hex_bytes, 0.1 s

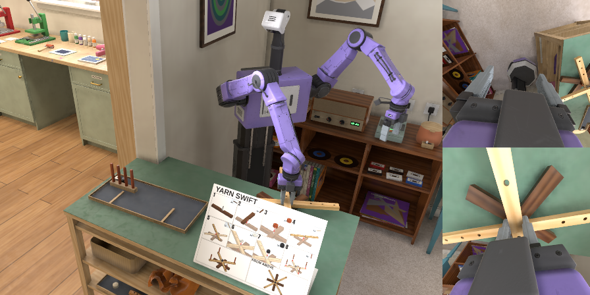R 308 983 1277, 0 100 0, -100 0 7, 27. L 780 773 1504, 0 100 0, -78 0 -63, 94. Base. Camera 1075, 2 50 87, 100 -3 0

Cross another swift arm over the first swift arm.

8197EC805800800800D3A800800800800800800000800800800
